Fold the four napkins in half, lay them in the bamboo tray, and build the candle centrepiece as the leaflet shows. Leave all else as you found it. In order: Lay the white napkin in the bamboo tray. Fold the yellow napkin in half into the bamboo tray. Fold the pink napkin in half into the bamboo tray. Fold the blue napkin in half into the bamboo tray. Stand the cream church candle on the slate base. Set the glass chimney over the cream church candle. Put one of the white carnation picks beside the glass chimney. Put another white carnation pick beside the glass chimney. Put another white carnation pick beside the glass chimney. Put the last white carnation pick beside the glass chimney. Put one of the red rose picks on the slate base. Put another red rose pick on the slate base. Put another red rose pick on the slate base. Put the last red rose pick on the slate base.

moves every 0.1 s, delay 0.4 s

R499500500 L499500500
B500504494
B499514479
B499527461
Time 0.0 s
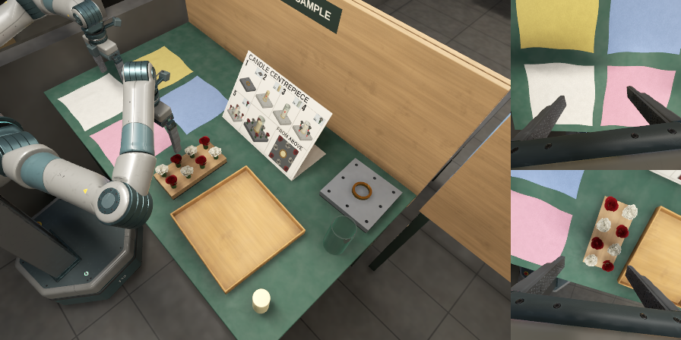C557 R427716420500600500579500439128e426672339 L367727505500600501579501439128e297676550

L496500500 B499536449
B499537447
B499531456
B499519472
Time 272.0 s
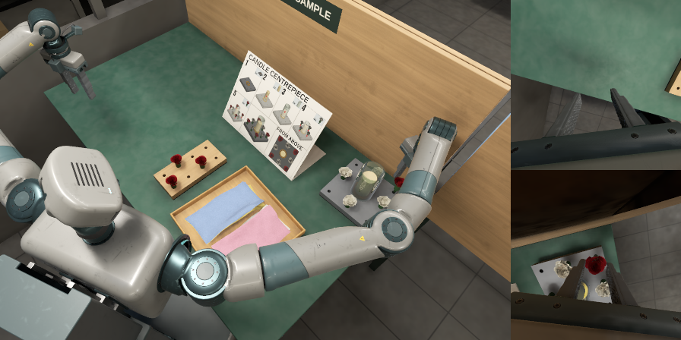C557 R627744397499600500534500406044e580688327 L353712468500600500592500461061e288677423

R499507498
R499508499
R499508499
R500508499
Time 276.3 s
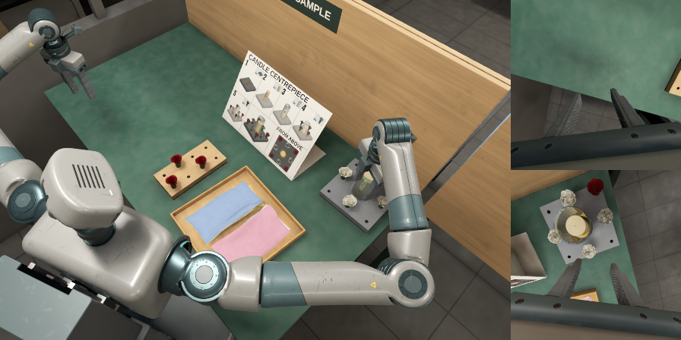C557 R579722378502600500525500403060e582684299 L353712468500600500592500461061e288678423

R447505515500503501500e499497529
R447505518500503501500e498494533
R449505518500503501500
R464503513
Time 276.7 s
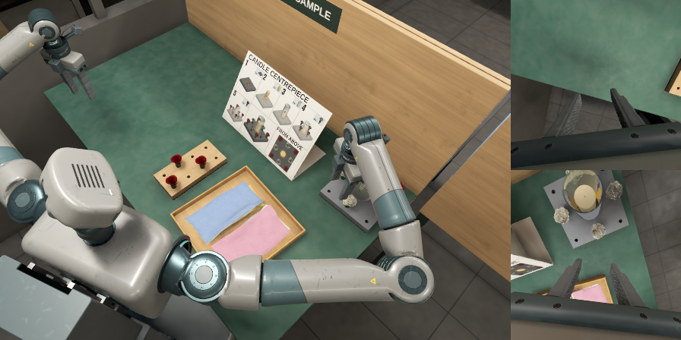C557 R562723380501600500521499402060e582684303 L353712468500600500592500461061e288678423

R480502506
R494501501501501501500
hold
hold
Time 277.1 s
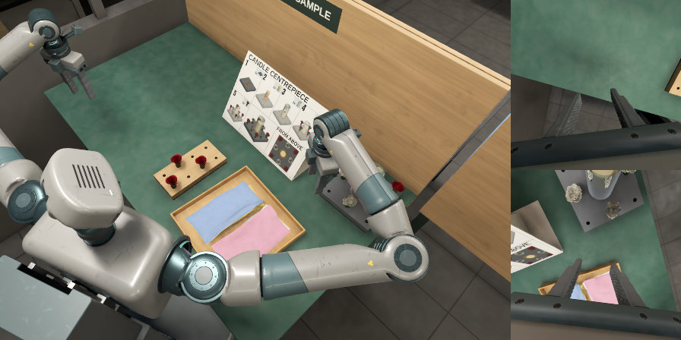C557 R545724386501600499517499402060e581682314 L352712468500600500592500461061e288678423

hold
R482502507500501500500
R465504515500502500500
R450506522500503500500
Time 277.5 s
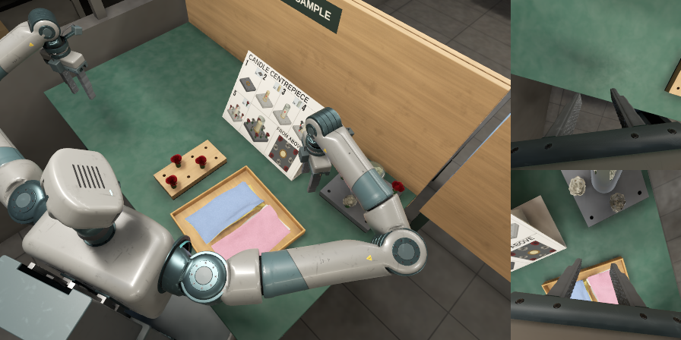C557 R544724387500600500517500401060e581682315 L353712468500600500592500461061e288678423

R446506524500503500500
R446506522500504500500
R447506521500504500500e484493550
R447507519500504500500e482493549
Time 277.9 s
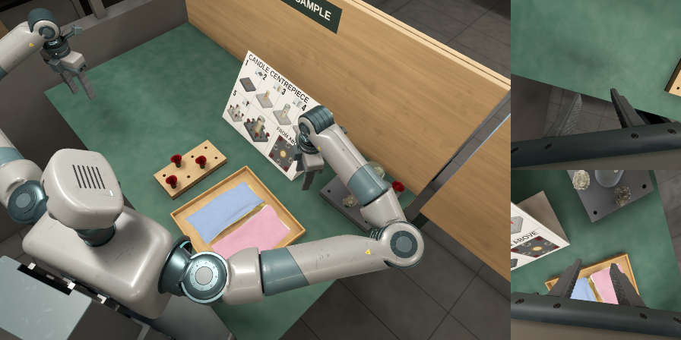C557 R535725391500600500515500401060e580681323 L353712468500600500592500461061e288678423

R447506518500503501500e480492547
R447506517500503501500
R447506517501504501500
R447506517501504500500
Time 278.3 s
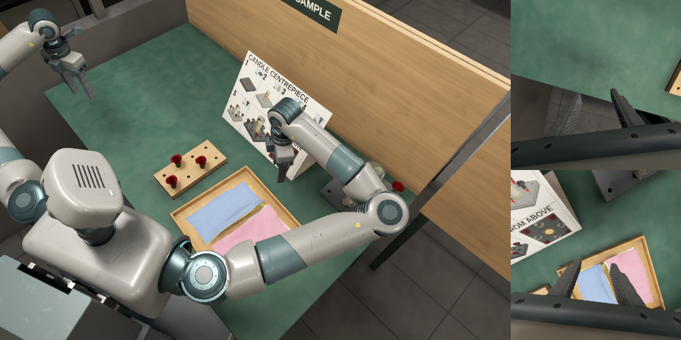C557 R517727398501600499510499401060e575679340 L353712468500600500592500461061e288678423

R447507517501504500500
R447507517500504501500
R448508517500504501500
R449508518500504501500e465498542
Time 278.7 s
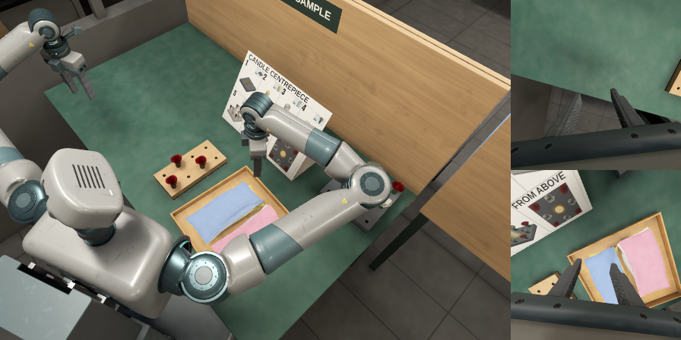C557 R499729404501600500506500400060e566677357 L352712468500600500592500461061e288678423

R450509519501504500500e464498540
R449511521501504500500e460499540
R448513523501503500500e458501539
R448516525500503501500
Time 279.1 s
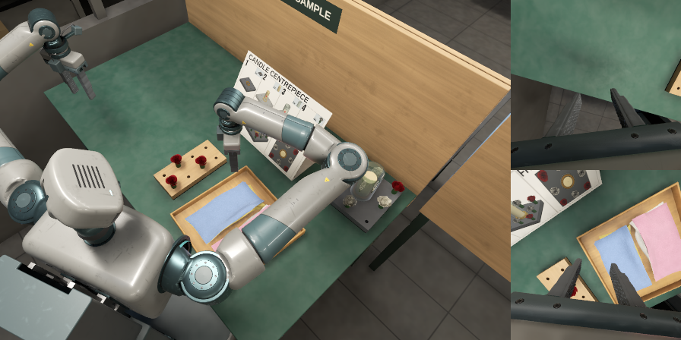C557 R481731411500600499501499400060e555677373 L352712468500600500592500461061e288678423

R451519526
R463521519501502501500
R477523512501502500500
R490522504
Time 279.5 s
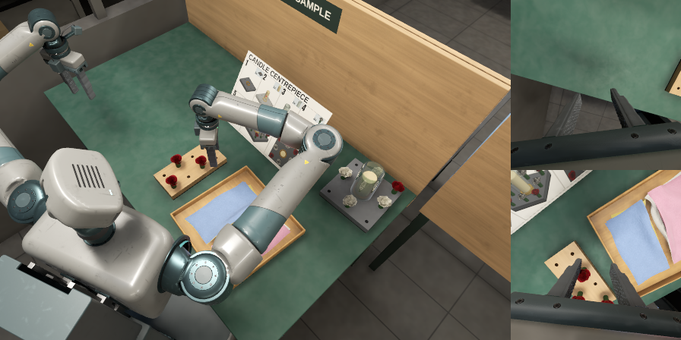C557 R466735417501600499497499400060e544676383 L352712468500600500592500461061e288678423

R497520501
R500514499
hold
hold
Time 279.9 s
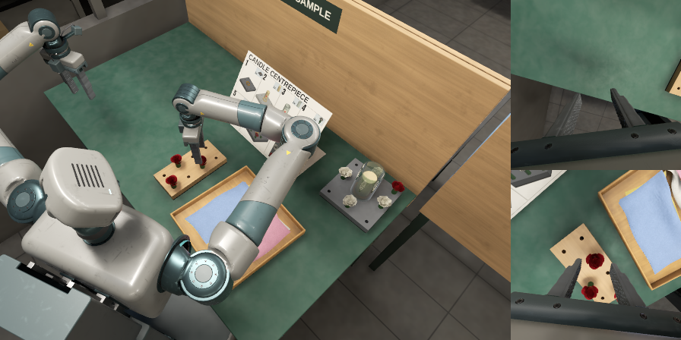C557 R453742424501600499495499400060e532679393 L352712468500600500592500461061e288678423

hold
hold
hold
R501501499
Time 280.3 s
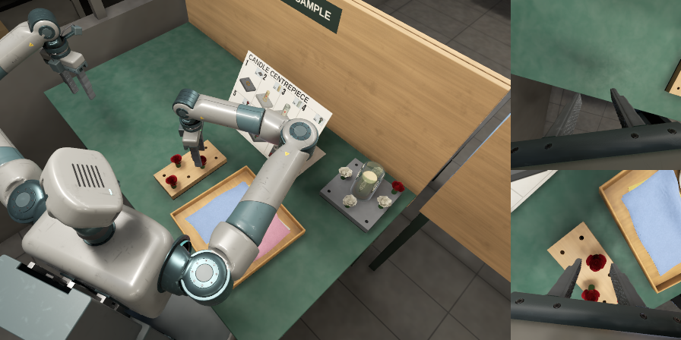C557 R453746424500600499494499400060e531683393 L352712468500600500592500461061e288678423

R502501498
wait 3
R500500499
hold
R500501499
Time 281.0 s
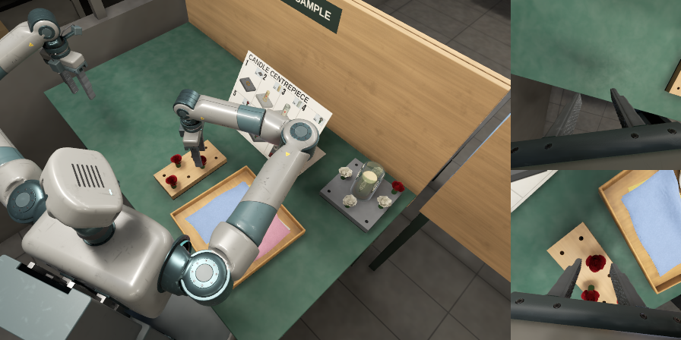C557 R453746424500600500494500400060e532683393 L352712468500600500592500461061e288678423

R500503499
R500507499
R500512498
R500516498501500501500
R500519498
R501519499
R501517499
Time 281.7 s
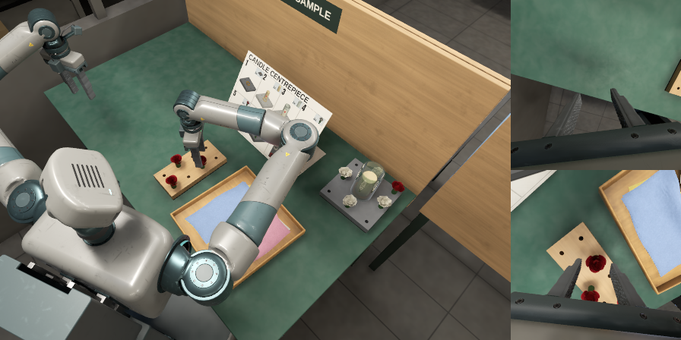C557 R453748424500600499494499400060e532684393 L352712468500600500592500461061e288678423

R500513499
R500508499
hold
hold
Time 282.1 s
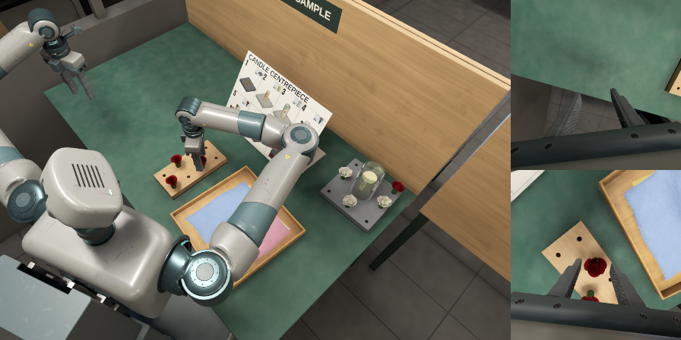C557 R453754424500600500494500400060e533688393 L352712468500600500592500461061e288678423

hold
R500500499500500500497
hold
R500500499500500500497
hold
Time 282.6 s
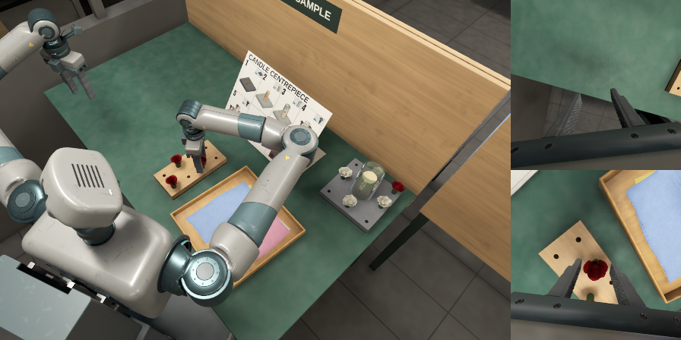C557 R453756424500600500494500400060e533689393 L352712468500600500592500461061e288678423

R501501499500500500497
hold
R501501499500500500497
hold
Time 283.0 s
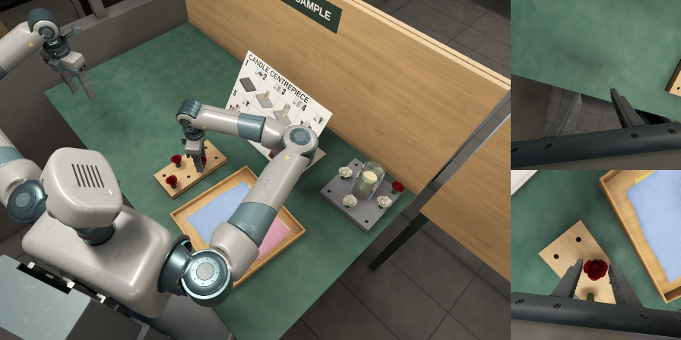C557 R453756424500600500494500400054e532689393 L352712468500600500592500461061e288678423

R500500499500500500497
hold
R500500499501500500497
hold
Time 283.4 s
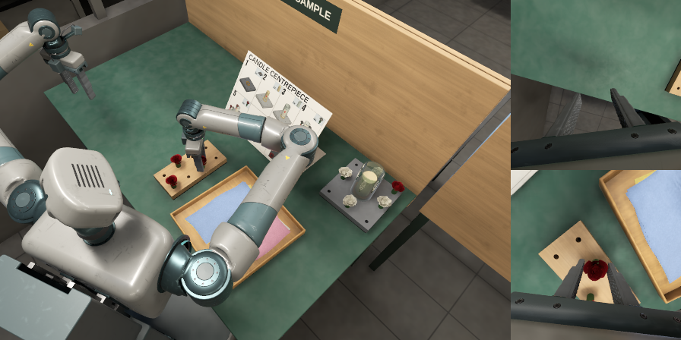C557 R453756424500600500494500400048e532689393 L352712468500600500592500461061e288678423

R500500498500500500497
hold
R500501499500500500497
hold
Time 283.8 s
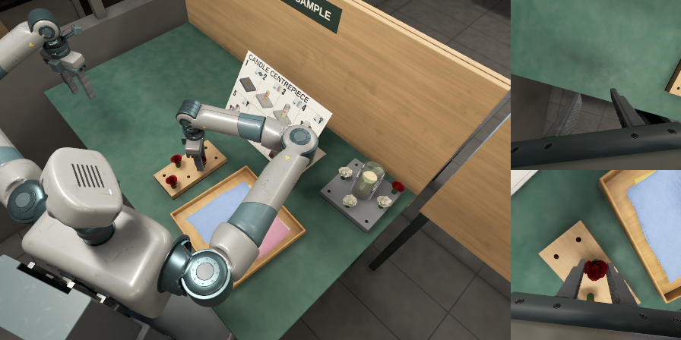C557 R453756424500600500494500400044e532689393 L352712468500600500592500461061e288678423

R501501499500500500497
hold
hold
hold
R500500499
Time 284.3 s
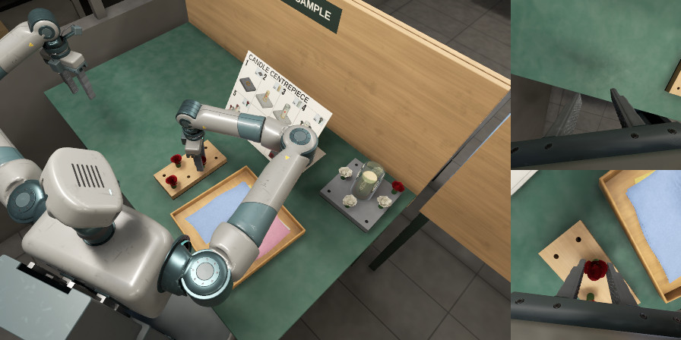C557 R453756424500600500494500400044e532689393 L352712468500600500592500461061e288678423

R500499499
R500497499
R500495499
R500494499
R500494499
R501494499
R501494499
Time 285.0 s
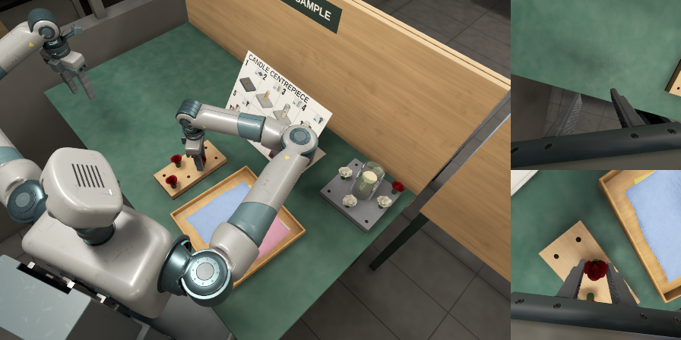C557 R453755424500600500494500400044e532689393 L352712468500600500592500461061e288678423

R501493499
R500493498
R500493498
R500494499
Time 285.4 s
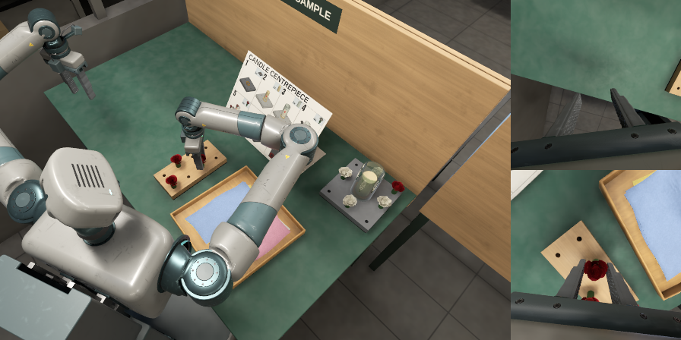C557 R453753424500600500494500400044e532687393 L352712468500600500592500461061e288678423

R501495499
hold
hold
hold
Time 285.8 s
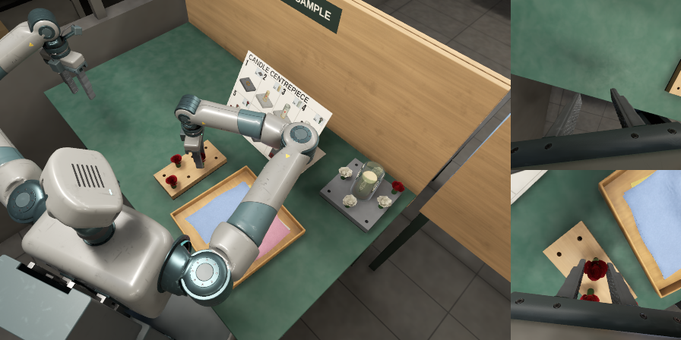C557 R453751424500600500494500400044e532686393 L352712468500600500592500461061e288678423

R500494499
R500487499
R500478499
R501473498
R503469496500499500500
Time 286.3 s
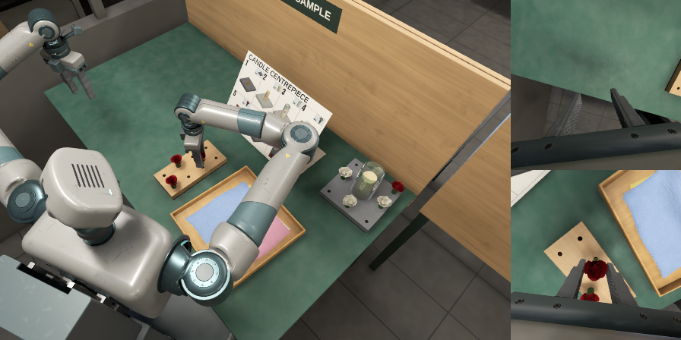C557 R453750424500600500494500400044e532686393 L352712468500600500592500461061e288678423

R508467493
R519469486500498500500
R530472480501497500500e528482477
R538479476500497500500e534487472
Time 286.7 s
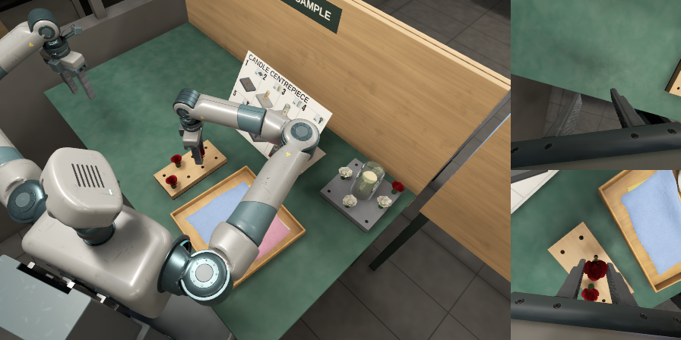C557 R453742424500600500494500400044e532680393 L352712468500600500592500461061e288678423

R541485476500496500500
R541490480500496500500
R542492484500496500500
R544494488499496499500
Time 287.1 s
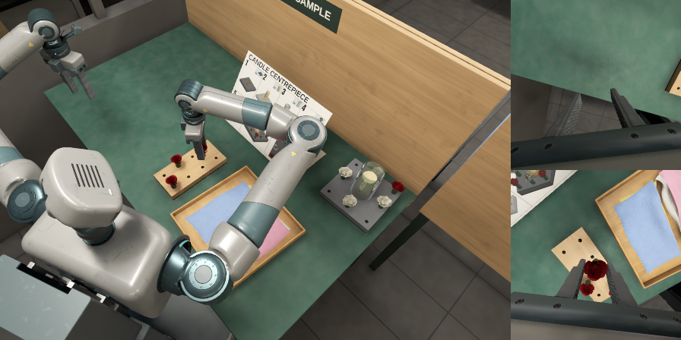C557 R460732419500600501497501400044e540674386 L352712468500600500592500461061e288678423

R546494490499496499500
R548495492499496499500
R549496493500496500500
R550497494500496500500
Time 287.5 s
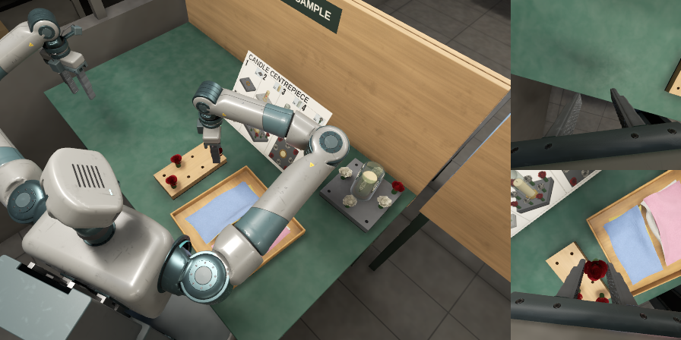C557 R472728414499600501501501400044e549674378 L352712468500600500592500461061e288678423

R550498495500496500500e525505465
R549498496500496499500e522504467
R549498496500496499500e521503466
R548498495500495499500e519500466
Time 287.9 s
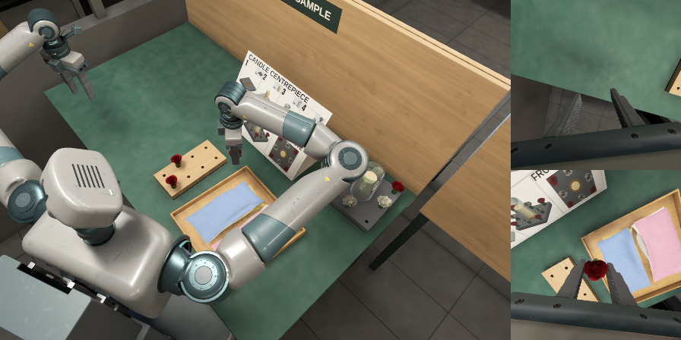C557 R490726411500600500506500400044e562676364 L352712468500600500592500461061e288678423

R548498494500496500500e518494463
R548498493500496500500e516493464
R549498493500496500500e514496466
R549498493500496499500
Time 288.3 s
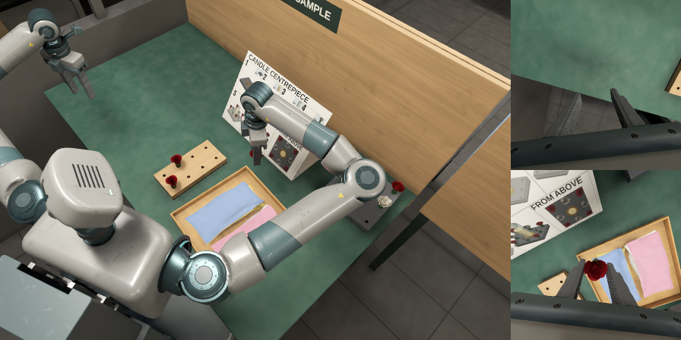C557 R507725410500600500511500401044e569677352 L352712468500600500592500461061e288678423

R550499493500496499500
R549499494500497499500
R549499494500496500500
R548499496500496500500
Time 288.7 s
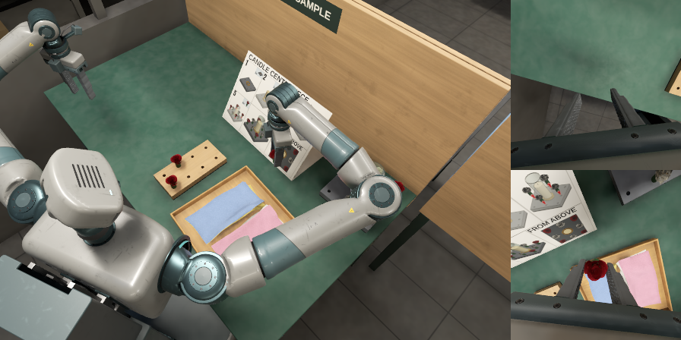C557 R523724408499600500517500401044e574676340 L352712468500600500592500461061e288678423

R548500498501496499500
R547500500501496499500
R546500502500497499500
R544499506500497499500
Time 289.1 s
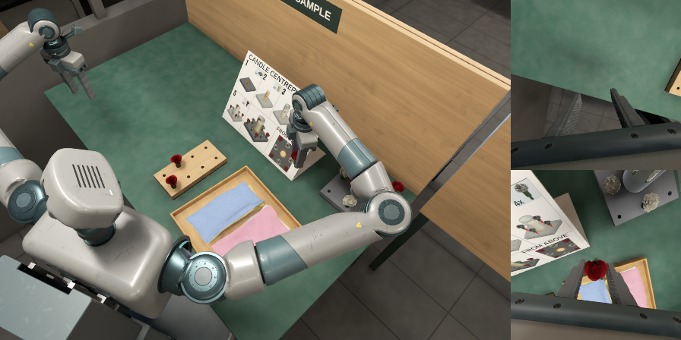C557 R540724406499600500521500402044e578678332 L352712468500600500592500461061e288678423

R543500509500497499500
R543501513500496499500e498497506
R543501516500496499500
R543501520
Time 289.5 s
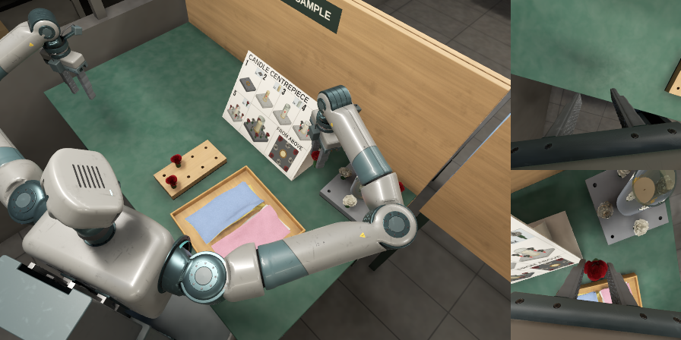C557 R554724406500600500525501403044e579679328 L353712468500600500592500461061e288678423

R543501522501497499500
R542503523501497499500
R542504523501497499500
R540507522501497499500
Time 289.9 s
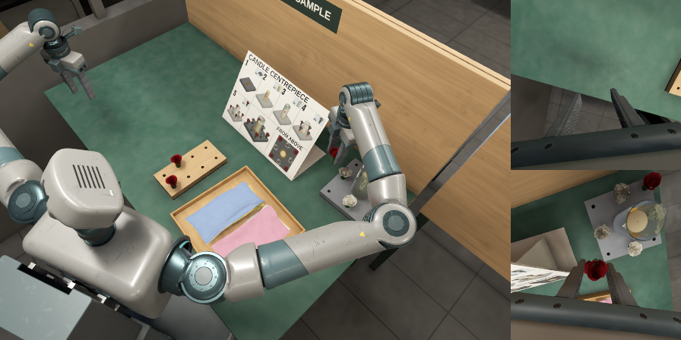C557 R571724411499600500530500404044e578679331 L353712468500600500592500461061e288678423

R538511521
R534521518
R530530516
R520534511500500499500
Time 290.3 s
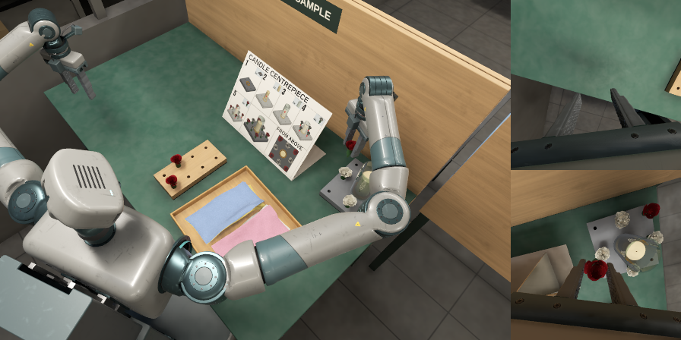C557 R585725419499600500533500406044e575679339 L353712468500600500592500461061e288678423

R510533505
R503527502
R500521500
R499513499
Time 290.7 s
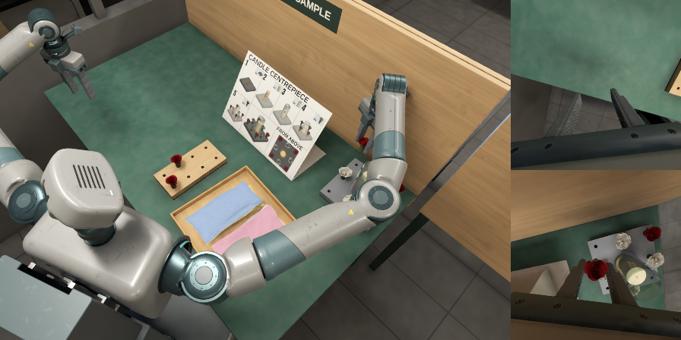C557 R597732426499600500534501406044e573682346 L353712468500600500592500461061e288678423

R499506499
hold
hold
hold
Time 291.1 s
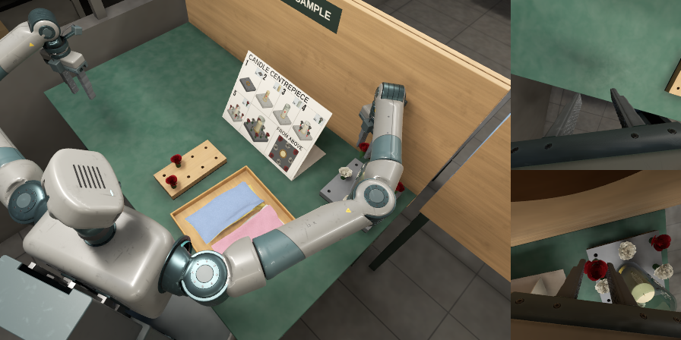C557 R599741427500600500534500406044e573685346 L353712468500600500592500461061e288678423

hold
hold
R499500500
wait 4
R499501499
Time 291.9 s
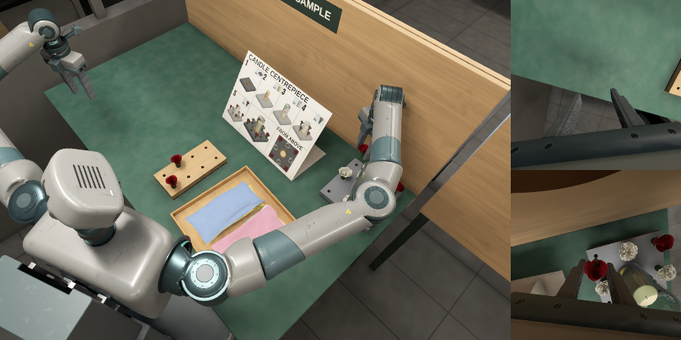C557 R598741427500600500534500406044e573685346 L353712468500600500592500461061e288678423

R499503499
R499504498
R500506498
R500507498
R500508498
R500508499
R500507499
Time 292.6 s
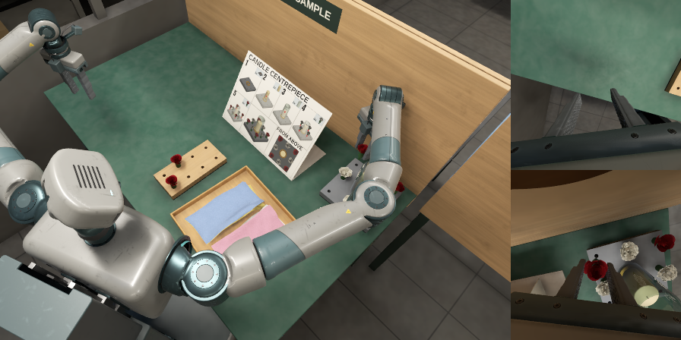C557 R598742427500600500534500406044e573686346 L353712468500600500592500461061e288678423

R499507499
R499507498
R499508498
R500508499
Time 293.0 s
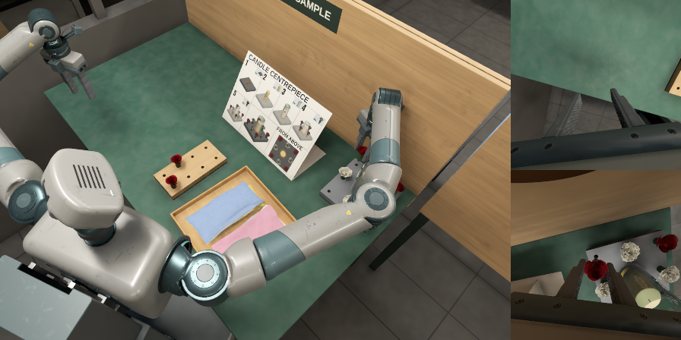C557 R598745427500600500534500406044e573687346 L353712468500600500592500461061e288678423

R500508499
R500507499
R500507499
R499507499
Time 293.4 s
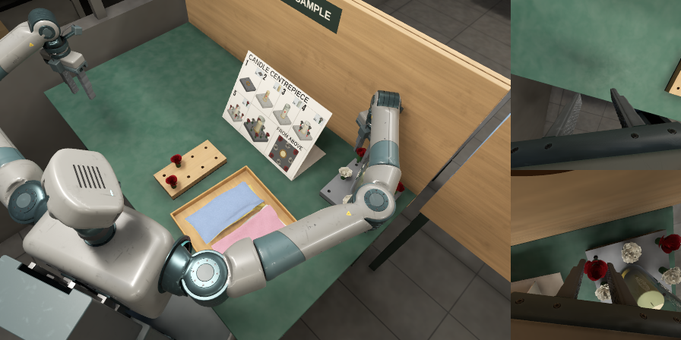C557 R598747426500600500534500406044e574688345 L353712468500600500592500461061e288678423

R499508499
R499508499
R500508499
R500507499
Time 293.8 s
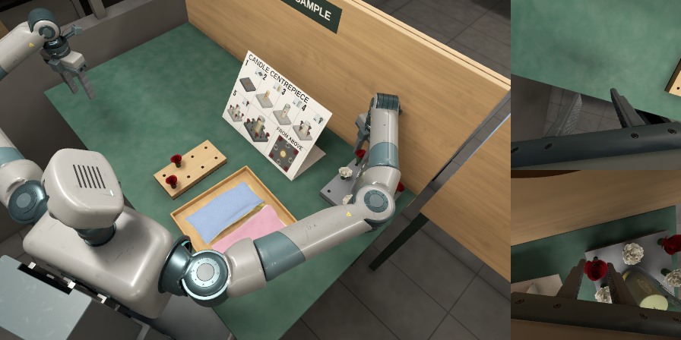C557 R598749426500600500534500406044e574689345 L353712468500600500592500461061e288678423

R500508499
R500508499
R500508499
R500508499
